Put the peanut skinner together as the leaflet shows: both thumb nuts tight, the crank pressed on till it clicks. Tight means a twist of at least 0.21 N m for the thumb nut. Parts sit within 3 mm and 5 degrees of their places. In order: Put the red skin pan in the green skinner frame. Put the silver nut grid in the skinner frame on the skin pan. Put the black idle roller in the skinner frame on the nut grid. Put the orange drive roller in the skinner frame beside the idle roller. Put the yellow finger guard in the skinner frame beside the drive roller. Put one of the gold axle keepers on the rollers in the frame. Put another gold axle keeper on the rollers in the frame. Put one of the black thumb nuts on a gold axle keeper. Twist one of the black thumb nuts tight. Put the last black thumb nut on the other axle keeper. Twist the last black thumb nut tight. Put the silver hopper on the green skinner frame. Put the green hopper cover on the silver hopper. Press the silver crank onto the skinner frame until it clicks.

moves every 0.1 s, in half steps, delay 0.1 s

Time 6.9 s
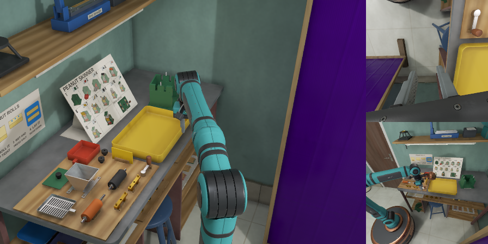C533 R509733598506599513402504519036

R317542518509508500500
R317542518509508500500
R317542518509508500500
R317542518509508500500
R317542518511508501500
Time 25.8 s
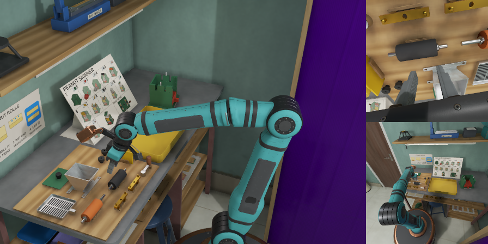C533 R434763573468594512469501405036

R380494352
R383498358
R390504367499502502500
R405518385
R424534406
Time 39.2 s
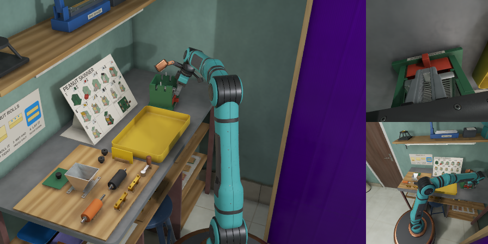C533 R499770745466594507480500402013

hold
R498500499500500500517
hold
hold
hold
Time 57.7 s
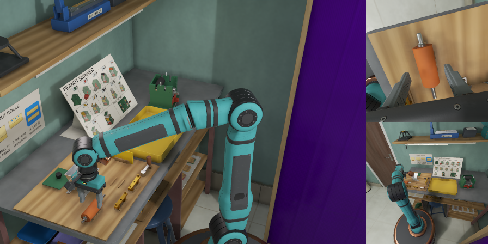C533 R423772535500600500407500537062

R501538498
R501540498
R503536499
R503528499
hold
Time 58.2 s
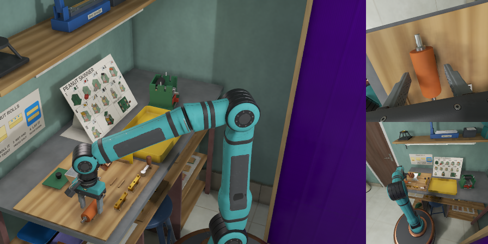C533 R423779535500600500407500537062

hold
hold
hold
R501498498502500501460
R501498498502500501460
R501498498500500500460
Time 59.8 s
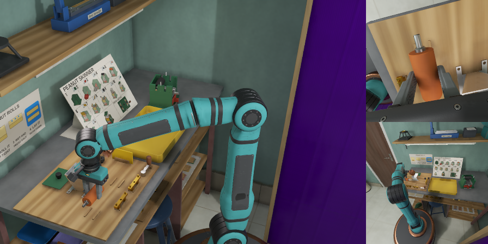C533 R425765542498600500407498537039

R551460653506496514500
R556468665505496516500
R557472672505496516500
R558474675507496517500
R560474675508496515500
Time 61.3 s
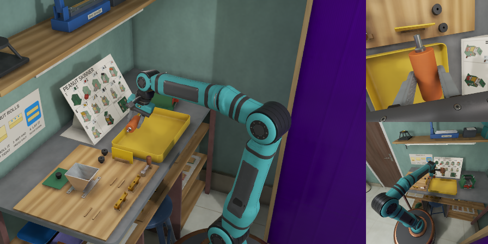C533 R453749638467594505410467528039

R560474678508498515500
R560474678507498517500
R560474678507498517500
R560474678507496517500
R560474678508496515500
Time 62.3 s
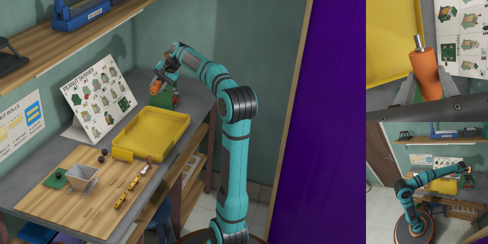C533 R474739709447584510418446520039

R560474674507498517500
R556482660508498515500
R551494644506498514500
R540512616505498512500
R532528592504498509500
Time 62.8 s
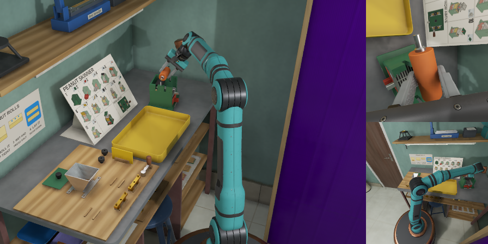C533 R483737737440579512423439517039

R521548560504500506500
R512560533
R508558515
R504548504
hold
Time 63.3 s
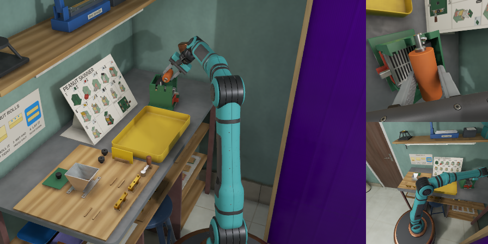C533 R486747747437577513425436516039

hold
R502502496
hold
hold
hold
R502498496
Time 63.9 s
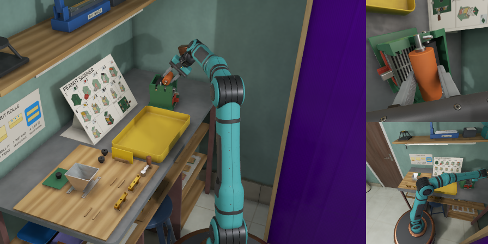C533 R486750747437577513425436516039

R502500496502500501500
R502508496
R502514496
R504524497
R503532499
R501536498
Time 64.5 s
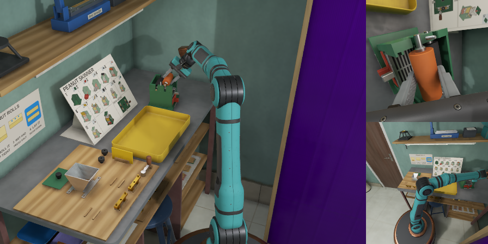C533 R486752747437576514425435516039

R501536498
R502530496
R502520496
R502512496
hold
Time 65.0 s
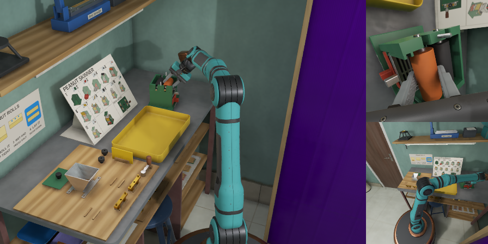C533 R486759747437576513425435516039

hold
hold
R503498499498500499510
R503498499498500499509
hold
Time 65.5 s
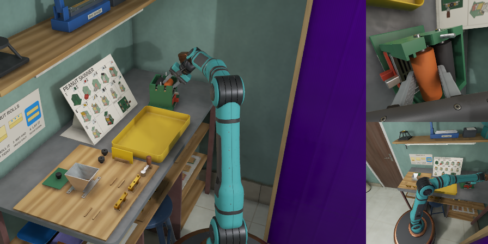C533 R486760747437576514425435515049

hold
R506490496
R516478495
R527460491
R538440488
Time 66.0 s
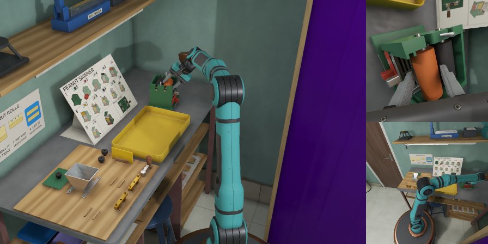C533 R486759747437577513425436516048

R536428487
R523422485503498499500
R507428477504496497500
R491440460506490492500
R475456434511484487478
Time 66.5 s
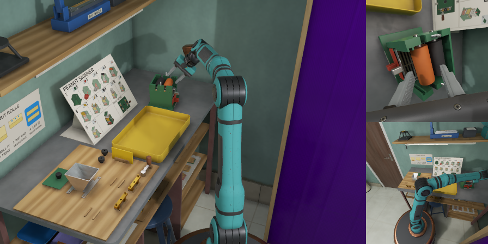C533 R491746745438577513424436514048

R463472408513478482500
R451488379516470477500
R444502358518464473500
R437510345519460471500
R434516337520458470500
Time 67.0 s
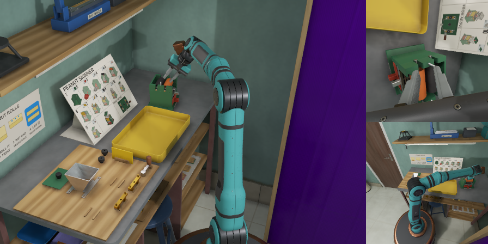C533 R485742728445582512417444498026

R433516334519456471500
R434518333517454471500
R434518333514454471500
R434518333514454471500
R434518333513452471500
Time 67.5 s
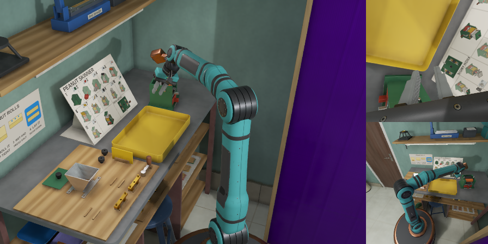C533 R473746697458590509413463467026

R434516333510452471500
R434516333508450470500
R434516333507450472500
R434516333505450473500
R434516333504450475500
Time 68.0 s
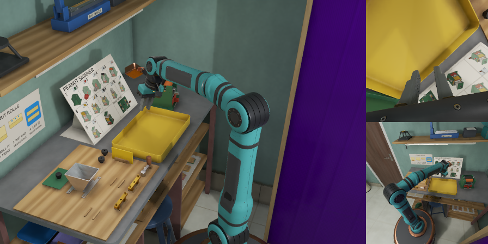C533 R461750666474596506423483439026

R434516333502450474500
R433516334499450475500
R437518341498454477500
R443522355497458479500
R452528377496464482500
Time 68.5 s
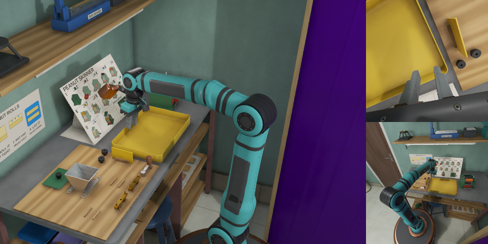C533 R449753634490599503445497416026

R462534402496470487500
R472542430496480491500
R484546456496488494500
R492546476
R496538489
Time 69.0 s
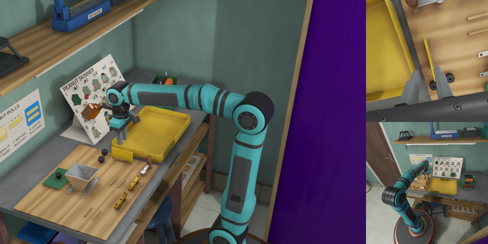C533 R442760616499600501462501408026

R500524496
R502512496
hold
hold
R501498498
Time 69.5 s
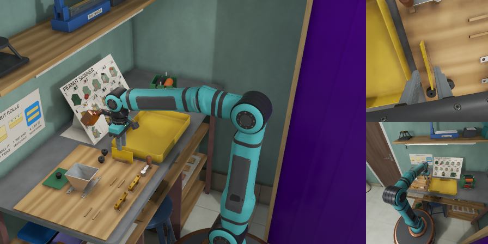C533 R441766615500600500463500407026

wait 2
R501502498
R502506496
R502512496
R502518496
R504524497
R503526499
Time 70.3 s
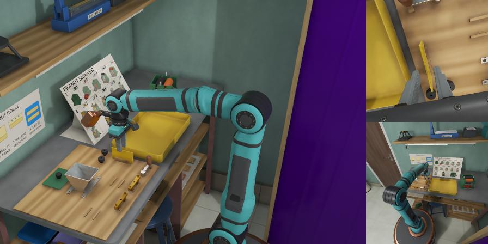C533 R441767615500600500463500407026

R503524499
R501518498
R501510498
hold
hold
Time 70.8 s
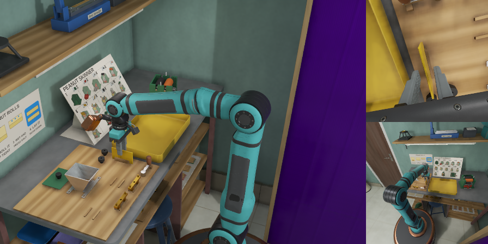C533 R441772615500600500463500407026

hold
R501498498500498500474
hold
hold
hold
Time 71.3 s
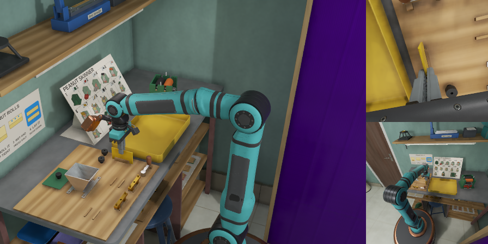C533 R441772615500600500463500407003

R504492497
R504470497
R503440499
R505402507500504500500
R512378521500508500500
R522374545500516500500
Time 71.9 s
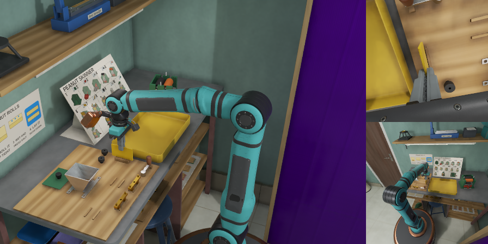C533 R442764615500600500463500407003

R534388571500522500500
R547414602500532500500
R559438628500540500500
R568458650501548498500
R573470662503550499500
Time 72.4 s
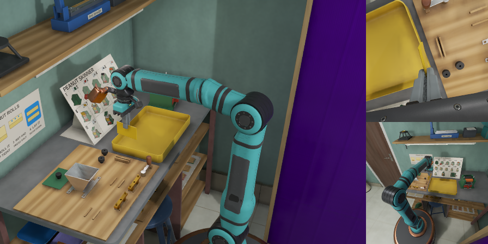C533 R447746629499600499449499414003

R577476668503552499500
R577478671503552499500
R579478672503554499500
R578478674501554498500
R578480674502554496500
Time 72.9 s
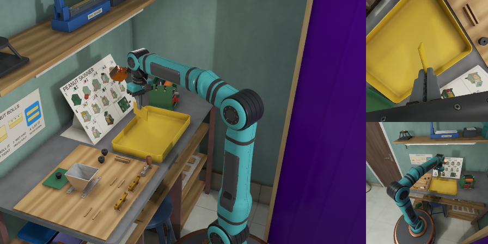C533 R460741661499600499423499436003

R580480675502554496500
R578480674502554496500
R579480672503554499500
R578480674503554499500
R578480674503554499500
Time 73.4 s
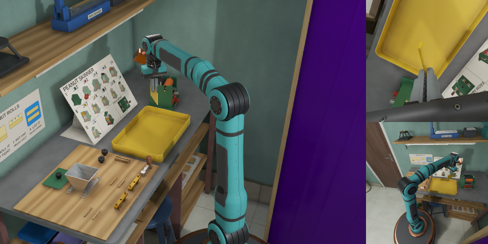C533 R473737694500600499406499467003

R578478674501554498500
R577480671501552498500
R574484660501550498500
R568490646501544498500
R556500620501538498500
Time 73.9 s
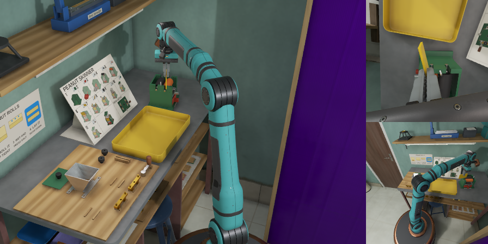C533 R486734727500600499400500501003

R543508593503528499500
R528518561502520501500
R517524533
R509524513
R504520504
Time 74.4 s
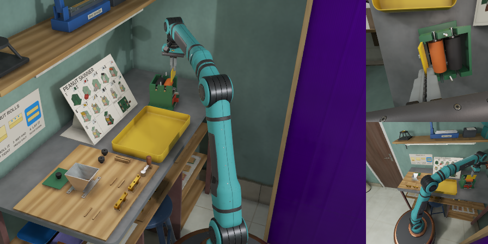C533 R494736745499600500402500520003

R504512502
hold
hold
hold
hold
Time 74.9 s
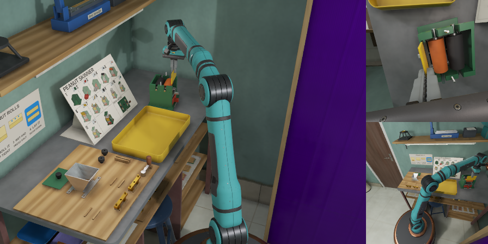C533 R494739746499600500402499520003

R501498498501500498500
R502502496
R502508496
R502514496
R501516498
R501516498
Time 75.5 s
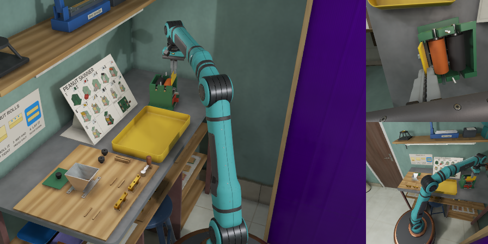C533 R494740745500600500402500520003

hold
hold
hold
hold
R502510496
R501526498
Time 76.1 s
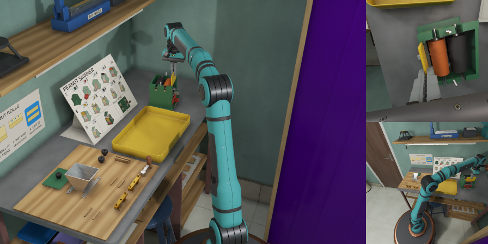C533 R494742746500600500402500520003

R501546498
R503558499
R503554499
R504542497
R502524496500500500500
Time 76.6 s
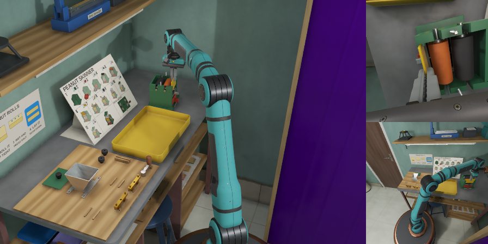C533 R494751746500600500402500520003

hold
hold
hold
R503500499500500500513
hold
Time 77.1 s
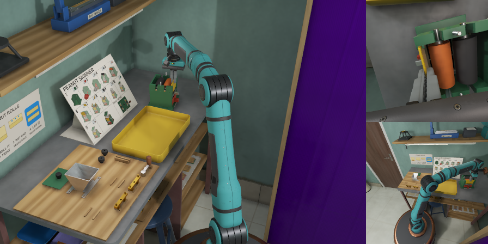C533 R494754745500600500402500520007

hold
hold
R501494498
R501484498
R500470496
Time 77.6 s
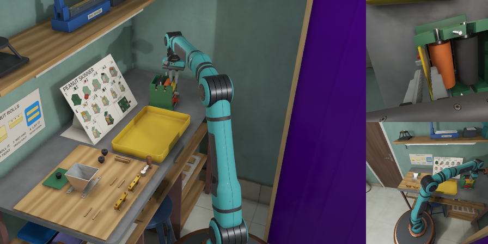C533 R494754746500600500402500520016

R499452488
R496442476
R490442453500502500500
R483454427
R475472394
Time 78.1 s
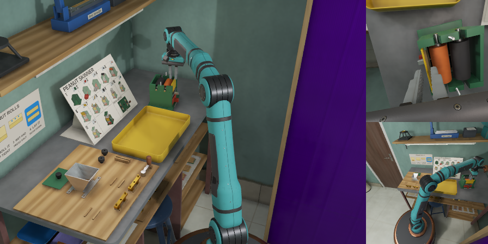C533 R493746742500600500402500521016

R468490368500504500520
R463504347
R458514334500504500500
R459520327500504500500
R457522322500504500500
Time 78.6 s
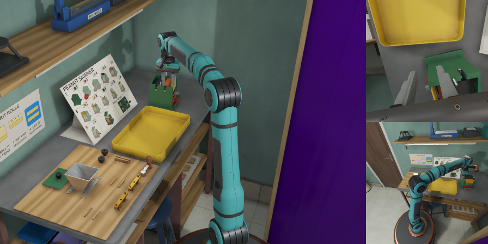C533 R486745713501600500403501523036

R457522322500504500500
R458522320499504502500
R457522322499506502500
R458522320
R457522322
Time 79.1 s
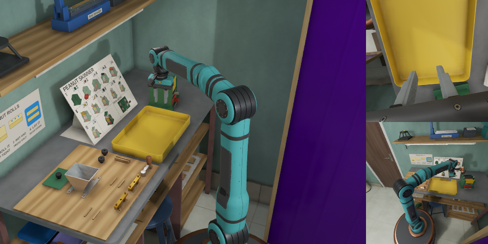C533 R479750679501600501404500526036

R457522322499504502500
R456522321499504502500
R456522321497506501500
R456522321
R457522322497504501500
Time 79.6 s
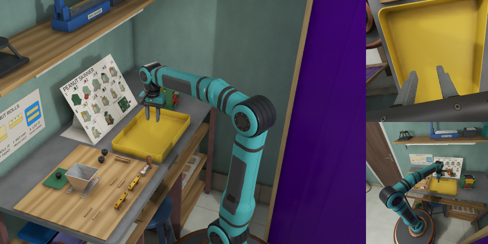C533 R472754649500600501404500529036

R456522321499504502500
R456522321499504502500
R456522321499506502500
R456522321
R456522321497504501500
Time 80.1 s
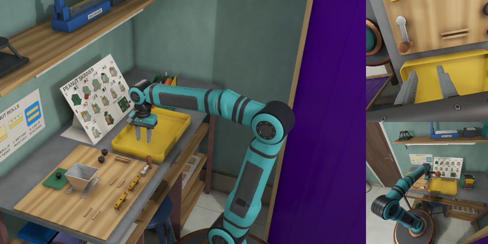C533 R464759616500600501405500532036

R456522321497504501500
R454522320497504501500
R454522320497504501500
R454522320497504501500
R455522323497504501500
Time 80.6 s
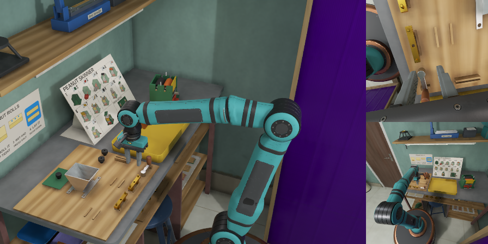C533 R456764582500600501406500534036

R457522335497504501500
R463522351497504501500
R469522379
R476520405
R484518438
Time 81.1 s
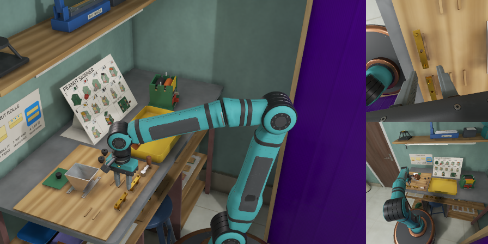C533 R450768554500600501407500537036

R489516463
R496512482
R498508490
R500504496
R501502498500502500500
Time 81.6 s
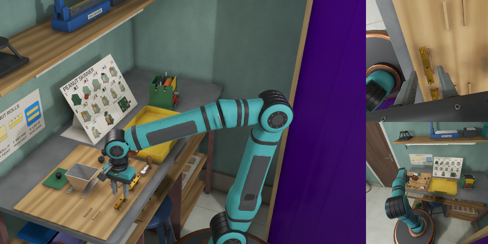C533 R448771548500600500407500537036

R501500498
R501498498
hold
hold
R501502498
R501506498
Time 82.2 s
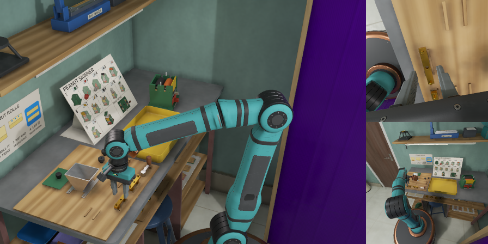C533 R448772548500600500407500538036

R501514498500498500500
R501522498
R501528498
R501530498
R503526499
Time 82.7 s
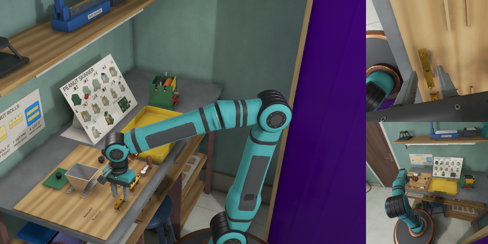C533 R448776548500600500407500537036

R503520499
R501512498
hold
hold
hold
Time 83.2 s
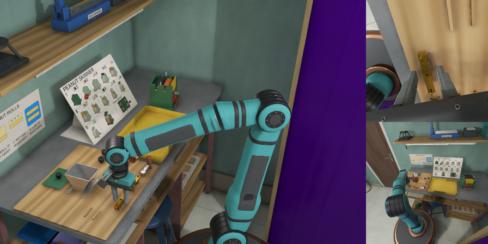C533 R448779547500600500407500537036

hold
R503498499500500500464
hold
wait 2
R501484498
R501460498
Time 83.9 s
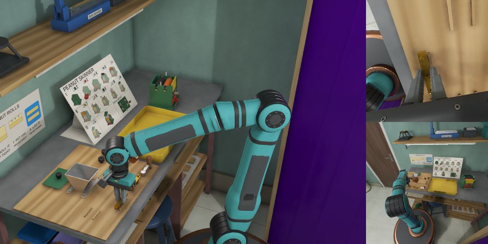C533 R448779548500600500407500537013

R501424503
R503392513500496500500
R508376533500492500500
R514380556500486500500
R520400586500480500500
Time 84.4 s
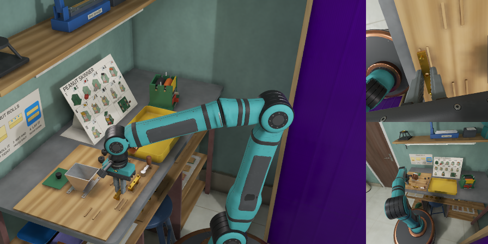C533 R448763550500600500406500535013

R525426615502472501500
R529450642502466501500
R533466662502462501500
R535476672503460499500
R536480677503460499500
